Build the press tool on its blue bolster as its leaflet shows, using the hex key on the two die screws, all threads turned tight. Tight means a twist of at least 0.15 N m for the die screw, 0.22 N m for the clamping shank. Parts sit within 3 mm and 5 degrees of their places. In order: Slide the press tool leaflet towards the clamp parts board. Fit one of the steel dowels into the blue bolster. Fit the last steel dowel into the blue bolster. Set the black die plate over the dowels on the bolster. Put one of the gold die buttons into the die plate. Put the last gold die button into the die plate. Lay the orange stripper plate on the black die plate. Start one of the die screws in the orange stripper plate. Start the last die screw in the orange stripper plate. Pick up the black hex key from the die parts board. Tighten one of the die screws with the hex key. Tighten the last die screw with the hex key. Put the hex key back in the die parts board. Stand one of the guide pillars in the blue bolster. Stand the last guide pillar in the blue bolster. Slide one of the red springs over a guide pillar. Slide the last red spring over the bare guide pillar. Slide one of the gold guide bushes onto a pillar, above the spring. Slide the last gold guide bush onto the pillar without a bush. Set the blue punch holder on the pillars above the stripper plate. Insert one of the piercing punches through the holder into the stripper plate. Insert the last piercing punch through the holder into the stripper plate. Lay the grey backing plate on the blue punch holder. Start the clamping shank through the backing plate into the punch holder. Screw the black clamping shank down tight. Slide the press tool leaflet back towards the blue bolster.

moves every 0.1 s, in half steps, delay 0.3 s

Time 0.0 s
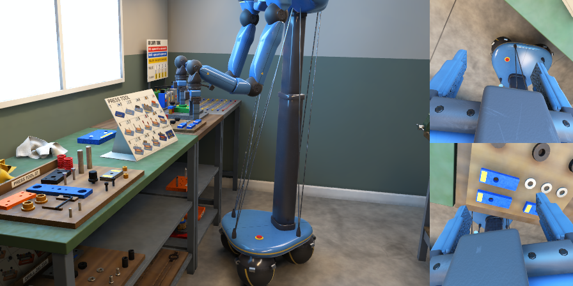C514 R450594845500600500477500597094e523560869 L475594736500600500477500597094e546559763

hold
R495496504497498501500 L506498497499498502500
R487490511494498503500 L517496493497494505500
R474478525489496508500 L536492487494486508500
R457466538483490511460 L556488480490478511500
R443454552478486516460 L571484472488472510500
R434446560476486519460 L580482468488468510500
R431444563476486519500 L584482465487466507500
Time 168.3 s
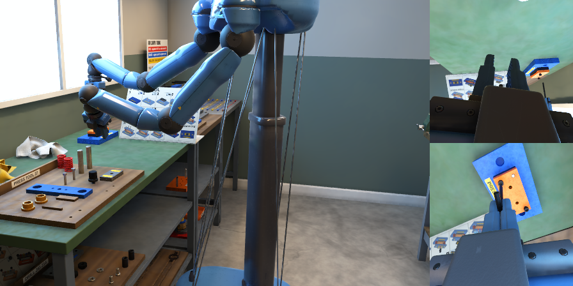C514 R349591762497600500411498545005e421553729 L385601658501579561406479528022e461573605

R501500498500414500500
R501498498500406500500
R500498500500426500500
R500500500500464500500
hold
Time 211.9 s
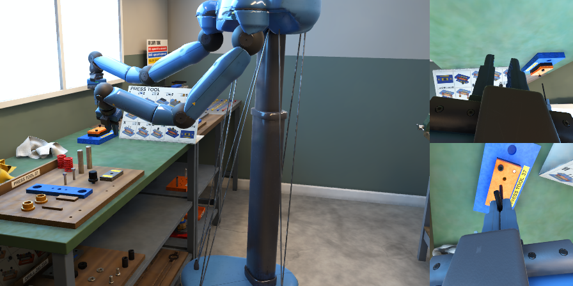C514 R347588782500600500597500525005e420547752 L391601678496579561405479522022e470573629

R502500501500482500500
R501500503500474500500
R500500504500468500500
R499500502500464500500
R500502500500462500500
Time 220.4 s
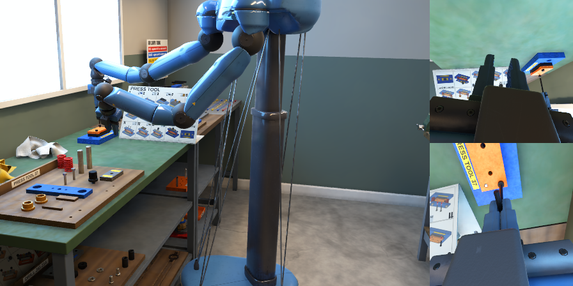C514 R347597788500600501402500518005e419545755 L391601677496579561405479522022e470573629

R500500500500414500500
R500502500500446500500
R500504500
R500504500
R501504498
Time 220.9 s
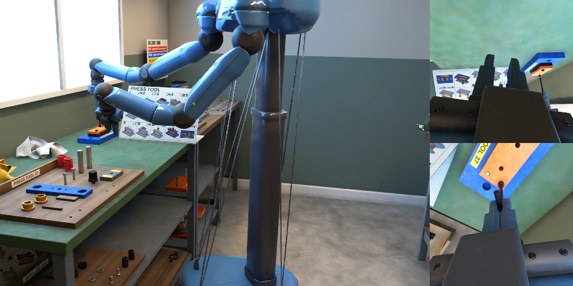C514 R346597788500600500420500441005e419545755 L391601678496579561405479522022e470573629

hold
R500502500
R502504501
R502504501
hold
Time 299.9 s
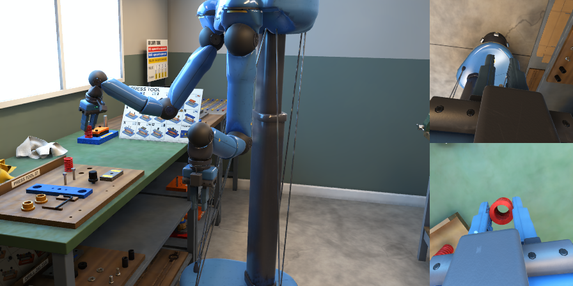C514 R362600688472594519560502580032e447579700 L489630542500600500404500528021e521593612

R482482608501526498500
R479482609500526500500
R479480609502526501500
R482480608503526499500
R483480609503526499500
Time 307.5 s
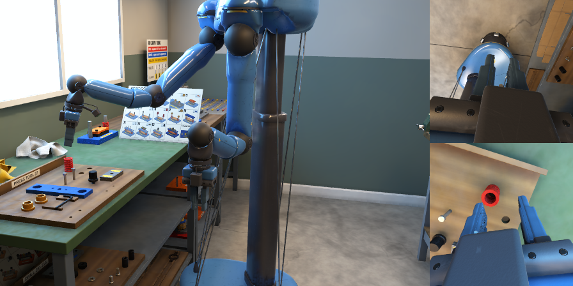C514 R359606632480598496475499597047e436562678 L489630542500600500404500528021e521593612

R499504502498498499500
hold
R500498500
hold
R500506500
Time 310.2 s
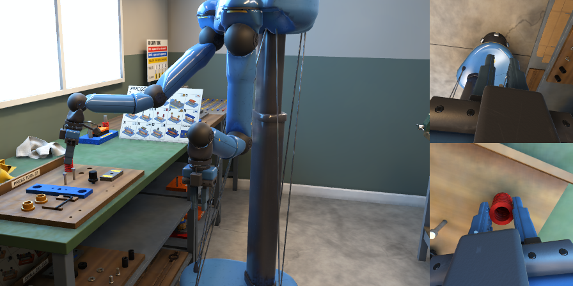C514 R359621628480598493470500595032e437562677 L489630542500600500404500528021e521593612

R493442564
R490454587
R487466602
R485474605
R486480603
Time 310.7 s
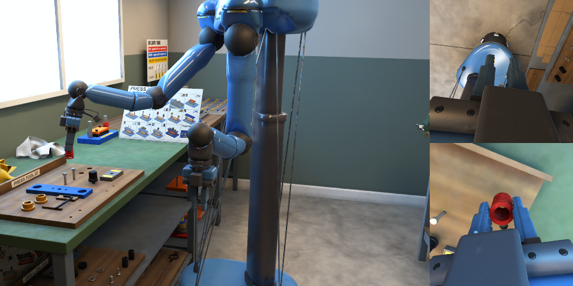C514 R358608636480598493470500595032e437564681 L489630542500600500404500528021e521593612

R488480604
R488478604
R486478603
R486480603
R488480604
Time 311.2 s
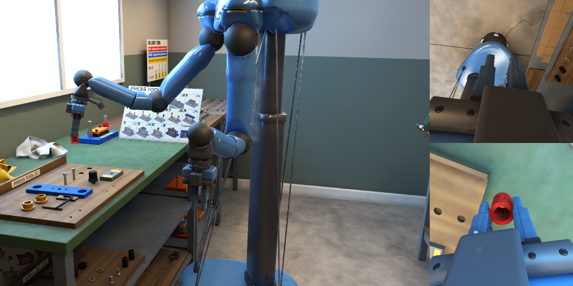C514 R354601665480598493470501595032e437570695 L489630542500600500404500528021e521593612

R488478604
R486478603
R486478603
R488478604
R486478603
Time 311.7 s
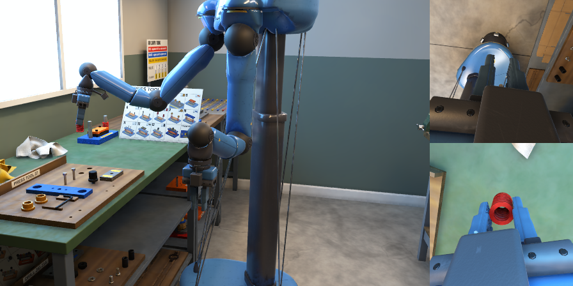C514 R351595694480598493470501595032e435571708 L489630542500600500404500528021e521593612

R486478603502502501500
R488478604
R488478604
R488482604
R487492602
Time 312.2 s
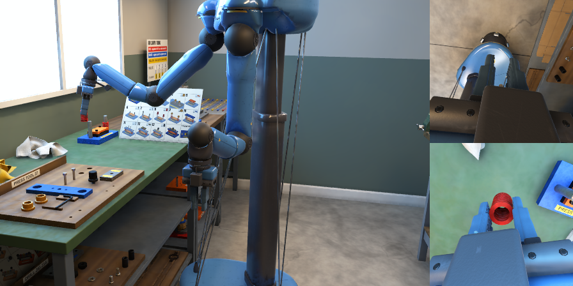C514 R347590723480598493471500596032e431567721 L489630542500600500404500528021e521593612

R488514587
R492536563
R495538536
R498528512
R502514501
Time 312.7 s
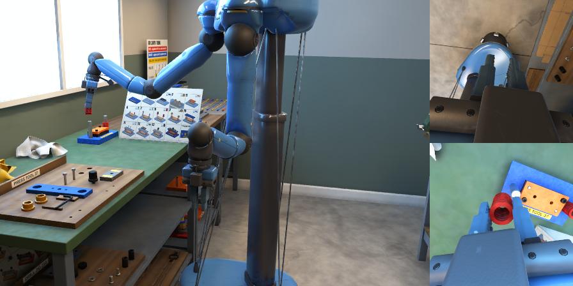C514 R344588751480598494471500596032e427560734 L489630543500600500404500528021e521593612

hold
hold
hold
R498504499
R499512497
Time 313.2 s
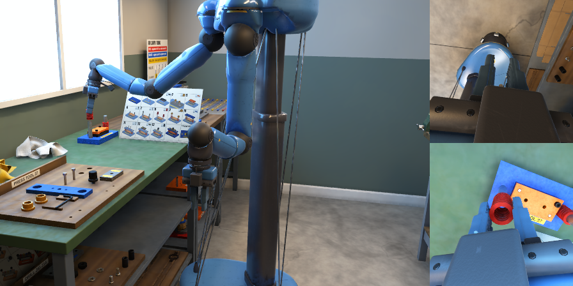C514 R343595755480598494471500596032e428561736 L489630542500600500404500528021e521593612

R501520498
R500526500
R500536500
R502546501
R503552499
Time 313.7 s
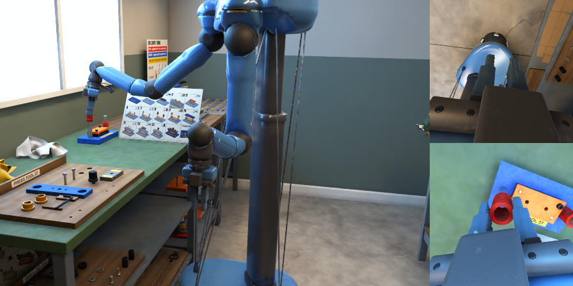C514 R343598755480598494471500596032e428562736 L489630542500600500404500528021e521593612

R500554500
R500550500
R503544499
R503532499
R500520500
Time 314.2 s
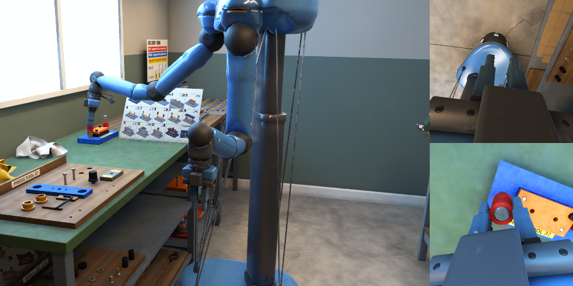C514 R343612755480598494471500596032e430564735 L489630542500600499404500528021e521593612

R500508500
R500502500500500500511
hold
hold
R502500501
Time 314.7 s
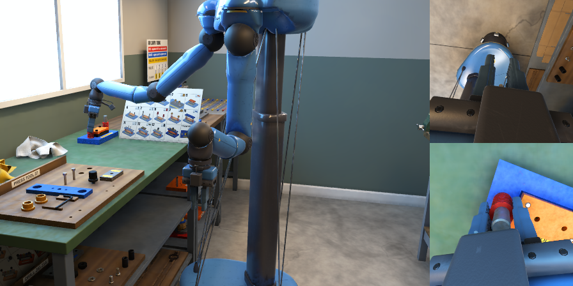C514 R343619755480598494471500596032e431565735 L489630542500600499404500528021e521593612

hold
R500500500
hold
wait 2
R500486500
R500470500
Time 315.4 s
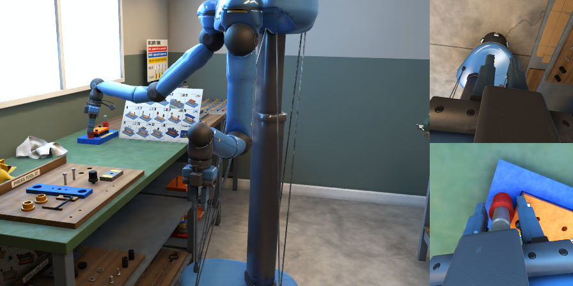C514 R343619755480598494471500596043e431565735 L489630542500600500404500528021e521593612

R498448499
R496430495
R479432484499500497500
R468448470500502496500
R478470448500502496500
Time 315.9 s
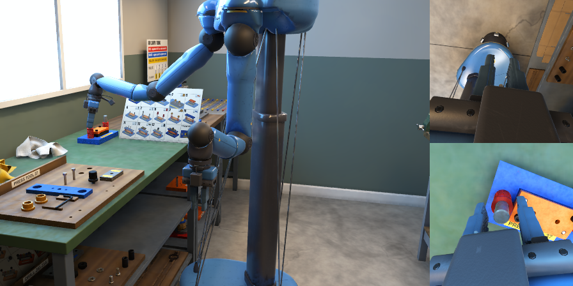C514 R342610755479598494471500596043e431564735 L489630542500600499404500528021e521593612

R496488430502502496500
R511494420502502496500
R519494422500504496500
R515496442
R504496466501500498500
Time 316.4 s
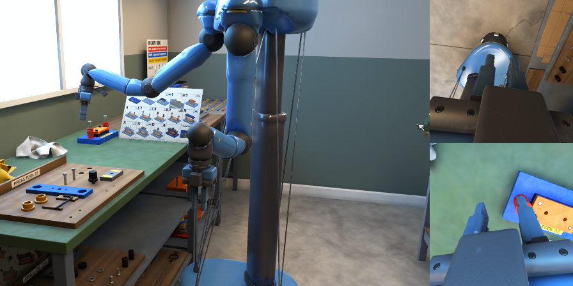C514 R338600742483598495472500596043e425559730 L488630542500600499404500528021e521593612

R499500486
R497500496498500499500
hold
hold
B501501501
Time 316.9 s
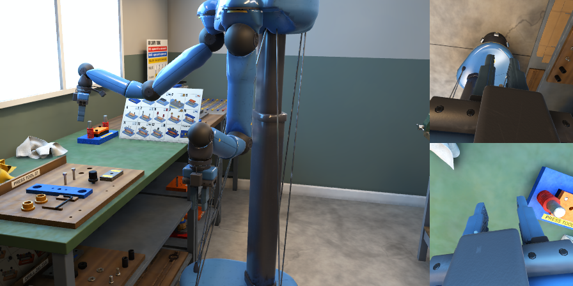C514 R340600731485599496474500596043e426562724 L489630542500600500404500528021e521593612

B504505506
B509513515
B515523525
B521532535
B526539543
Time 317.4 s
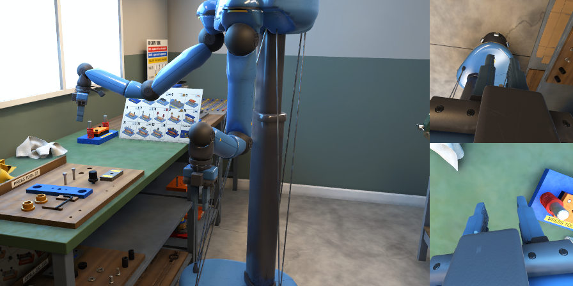C514 R339600727485599494473501596043e425562722 L490629541499600499404500526021e521593611

B529544548
B530546551
B530547553
B530546552
B528543549
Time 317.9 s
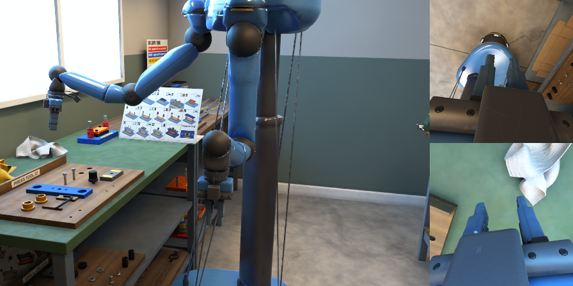C514 R324600674486599493458501591043e412562687 L502630513500600499401500511021e523593590

B525538543
B521532536
B516524527
B510515518
hold
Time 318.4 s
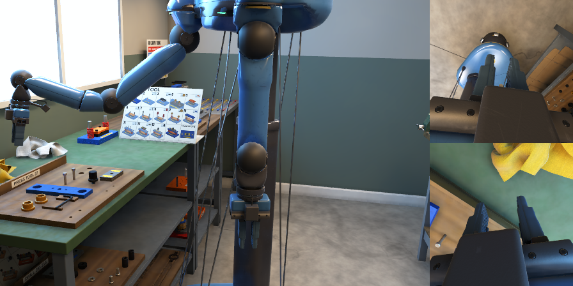C514 R319600609487599491442500582043e402562636 L523630484500600500400500493021e529593563

R500500509
hold
hold
hold
hold
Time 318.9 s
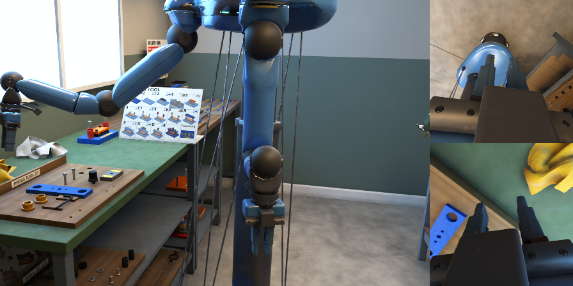C514 R320600595488599490439501579043e401562621 L529630478500600500401500489021e532593555

hold
hold
hold
hold
R506502492
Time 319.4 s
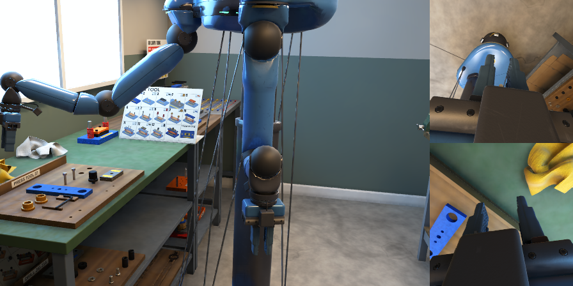C514 R320600594488599490439501579043e401562622 L529630478500600500401500489021e532593555

R514504478501500498500
R527508462502502496500
R538514445502504496500
R547518432504504497500
R553518424505504496500
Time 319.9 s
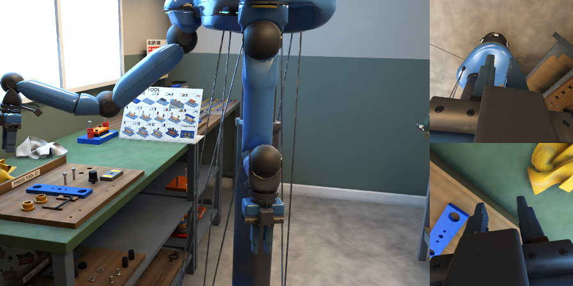C514 R321600592489599490439501579043e402562621 L529630478500600499401500489021e532593555

R557520422504504493500
R556520419503504495500
R556520419503504495500
R555520421503504495500
R555520421505502496500
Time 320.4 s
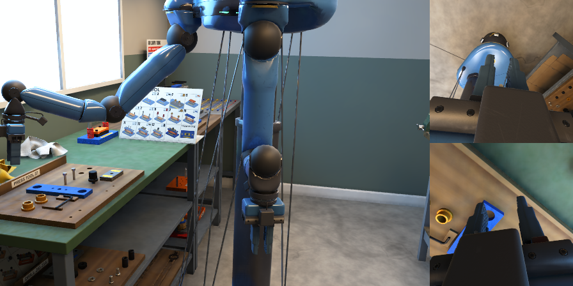C514 R335606572493600494442501582043e408565612 L529630478500600499401500489021e532593555

R555520421505502496500
R556520419503504495500
R554522422503504495500
R546528434503504495500
R534534448
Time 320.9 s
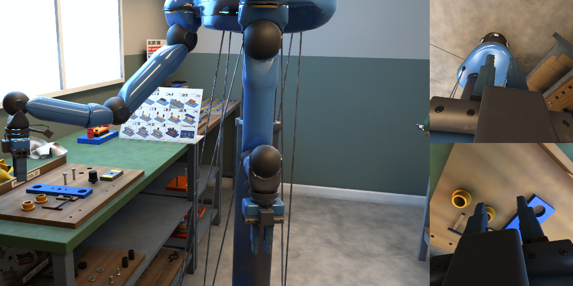C514 R351611549497600498445500583043e415565600 L529630478500600499401500489021e532593555

R522532471
R508522489500500500500
R501512498
hold
hold
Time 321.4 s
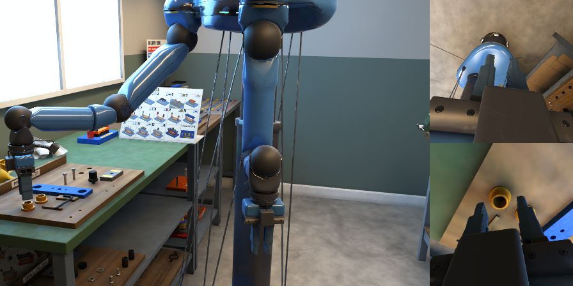C514 R360620535500600500447500585043e418561591 L529630478500600499401500489021e532593555

hold
R502504501
R504510500
R504518500
R502522501
R500518500
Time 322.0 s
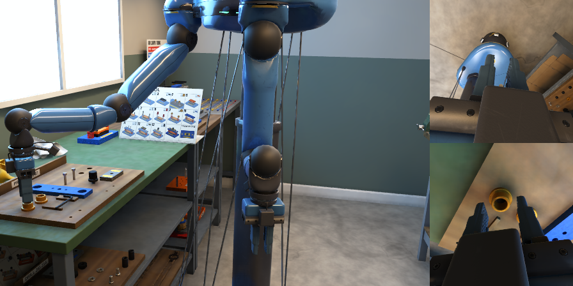C514 R360621535500600500447500585043e418561591 L529630478500600499401500489021e532593555

R500510500
R500504500
hold
R500500500
R500500500498500499460
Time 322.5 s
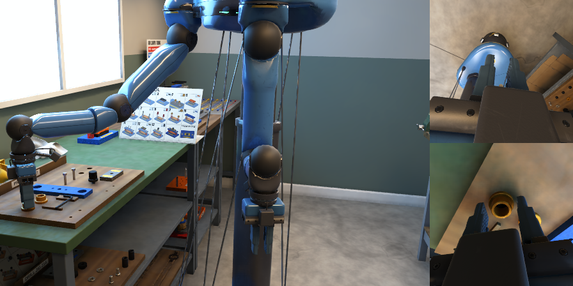C514 R361626535500600500447500585043e418561591 L529630478500600499401500489021e532593555

R500500500500500500460
R500500500500500500460
R500498500500500500460
hold
hold
